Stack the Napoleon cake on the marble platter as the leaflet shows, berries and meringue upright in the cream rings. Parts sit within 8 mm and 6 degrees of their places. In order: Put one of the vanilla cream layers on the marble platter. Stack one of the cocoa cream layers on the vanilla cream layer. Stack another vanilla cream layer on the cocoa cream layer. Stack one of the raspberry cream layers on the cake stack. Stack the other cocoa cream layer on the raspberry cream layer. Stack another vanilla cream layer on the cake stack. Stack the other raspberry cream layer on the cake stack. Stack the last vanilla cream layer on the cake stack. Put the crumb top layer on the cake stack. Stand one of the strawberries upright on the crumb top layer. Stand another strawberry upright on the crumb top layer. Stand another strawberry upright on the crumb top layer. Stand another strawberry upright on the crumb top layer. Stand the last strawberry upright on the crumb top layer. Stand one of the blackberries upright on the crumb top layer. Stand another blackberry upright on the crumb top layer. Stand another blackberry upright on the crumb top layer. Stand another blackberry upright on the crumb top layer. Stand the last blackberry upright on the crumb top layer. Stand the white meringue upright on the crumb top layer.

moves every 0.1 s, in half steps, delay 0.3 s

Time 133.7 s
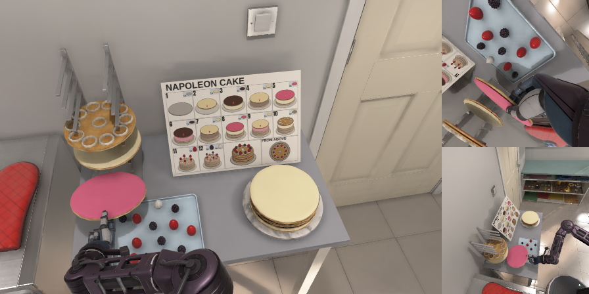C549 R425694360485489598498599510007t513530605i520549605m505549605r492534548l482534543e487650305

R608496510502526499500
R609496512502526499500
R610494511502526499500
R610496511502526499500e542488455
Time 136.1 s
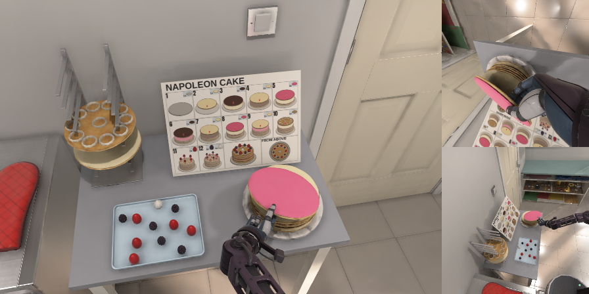C549 R528694366547490588505599509007t513530604i520549605m505549605r492535547l482535543e520646270

hold
hold
R499506498
R499516498498496501500
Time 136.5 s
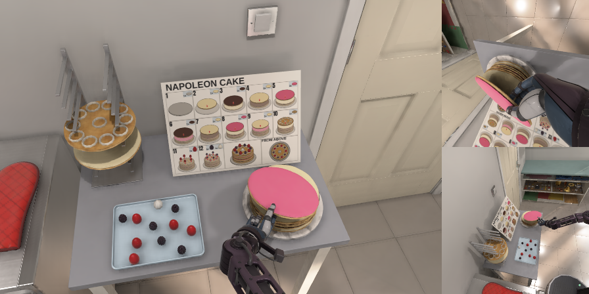C549 R528694366547490588505599509007t512530604i520550605m505549605r491536547l482535543e520646270

R499526498492496503500
R497530499486498507500
R497534499479500512500
R498536501477500513500
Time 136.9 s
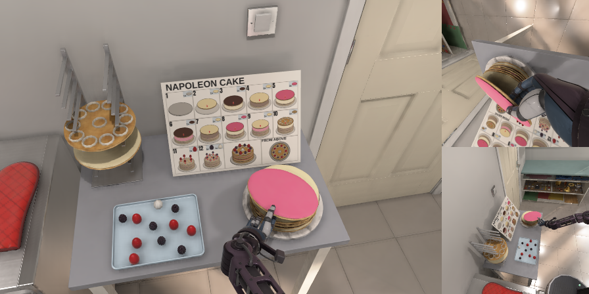C549 R528696366546491588504600508007t512530604i520550605m505549605r491536547l482535543e520647270

R500536500478500510500
R498532501479500509500t500507497i499497499m500493496
R497524499484500508500e492506510
R497516499490500507500t501504499m500494497
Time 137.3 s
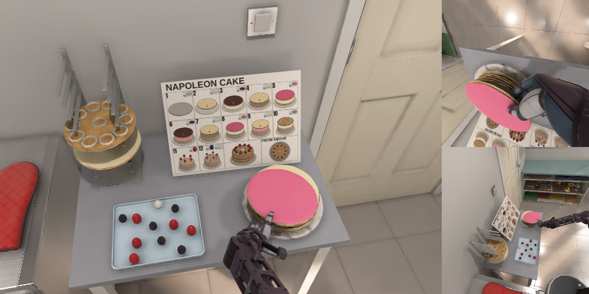C549 R528705366546507589497600494005t512532604i520550605m505550606r491536547l482535543e519646273

Rt500501500i500499500m500498499
Rt500499500i500501500m500501500
Rt500497500i500504500m500503500
Rt500495500i500505500m499504500
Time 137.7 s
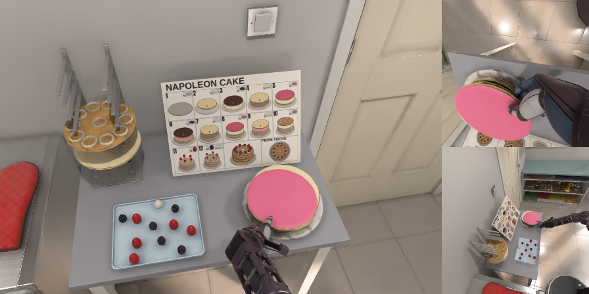C549 R528710366545518587491598484005t512532603i520551605m505550606r491536547l482535543e517647276

hold
Ri501500500m500502500r500499501l500500501
Rt501497501i500499500r500498503l500499503
R498500497r500499505l500499502
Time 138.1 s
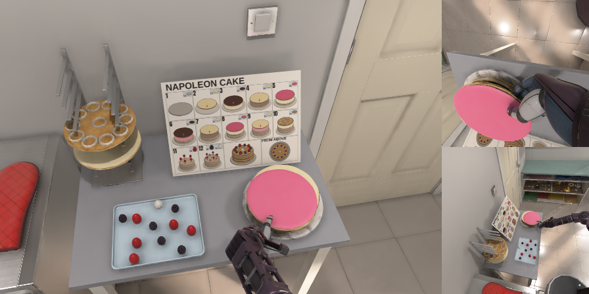C549 R528710366545518588491598484013t511528603i520555605m504554606r491536547l482535543e517647276

R494500487t501498501l501499504
R488498479r500500502
R483492475500498500500t500499500r500500502l500500502
R482488476500494500500l500500501
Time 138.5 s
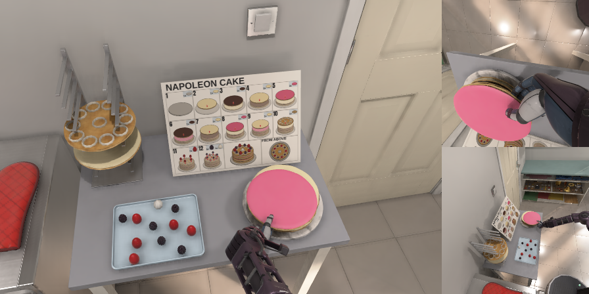C549 R528710366545518588491598484017t512525604i520555605m505555606r491534551l481534546e517647276

R483482482499490498500r500500502l500500501
R484480491499488498500
R494484506500490500500l500500501
R505490518r500500501
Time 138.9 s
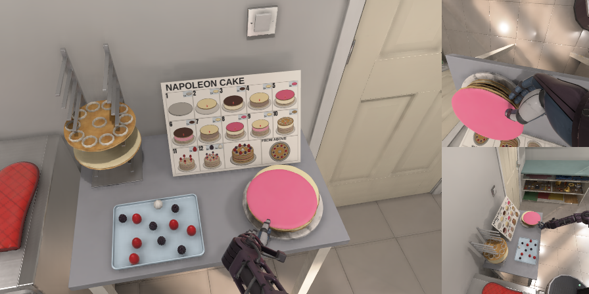C549 R524708361541519589492598483018t512524604i520555605m505555606r491534554l482533549e520646271

R511496524l501500501
R510496522
R506498513
hold
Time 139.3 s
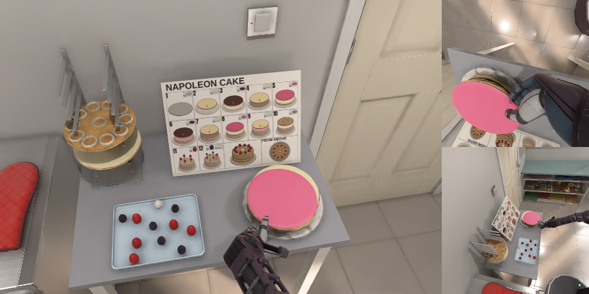C549 R524706363537519591493598483018t512524604i520555605m505555606r491534555l482533549e520645271

hold
R497498499
hold
hold
R501500504
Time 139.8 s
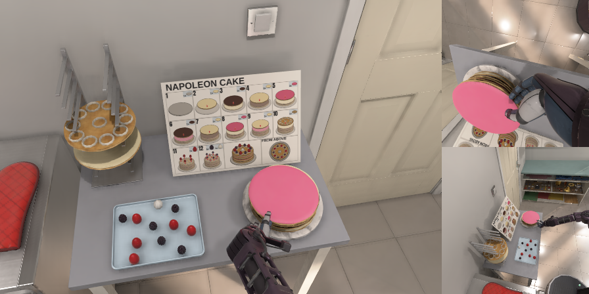C549 R526706366537519591493598483018t512524604i520555605m505555606r491534555l482533550e519645273

R504500509
R505500511
R504500509
R502498506
hold
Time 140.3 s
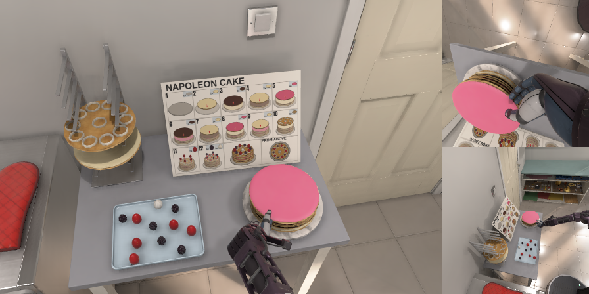C549 R526706367537519591493598483018t512524604i520555605m505555606r491534555l482533550e518645274

R493492490
R489486481500502500500
R487472477502508499500
R485460481502512499500
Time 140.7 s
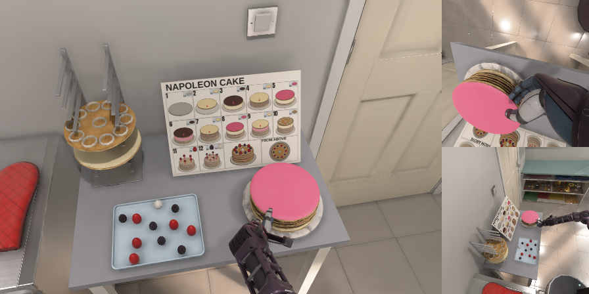C549 R527706368537519591493598483018t512524604i520555605m505555606r491534555l482533550e517645275

R477458487502512499500l500499500
R466466492
R446480498502498499500
R426492504502490499500
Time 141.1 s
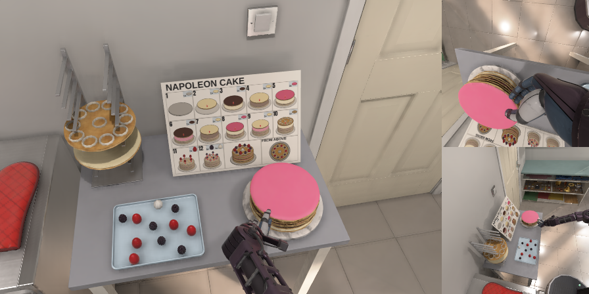C549 R524700364543518589492598484018t512524604i520555605m505555606r491534555l482533550e519644272

R405498508500484500500
R394498511500480500500e478490536
R387500511500478500500e474492541
R387498511500480500500
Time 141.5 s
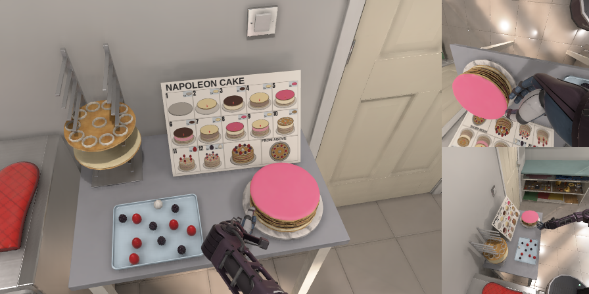C549 R512696364540517590493599485018t512524604i520555605m505555606r491534555l482532550e519642273

R387500511500480500500
R389500509500478500500
R390498511500478500500
R389498509500480500500
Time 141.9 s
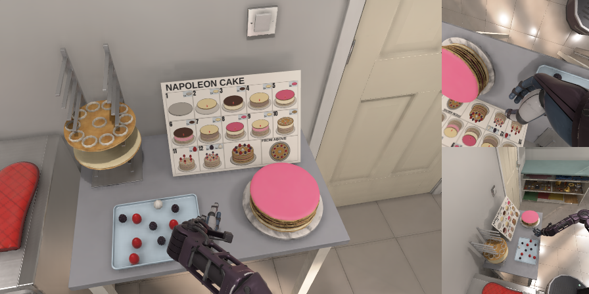C549 R489696367527517595495599483018t512524604i520555605m505555606r491534555l482532550e514641281

R389498509500480500500
R387498511500478500500e446492548
R390498511500478500500e443492545
R390498511500478500500
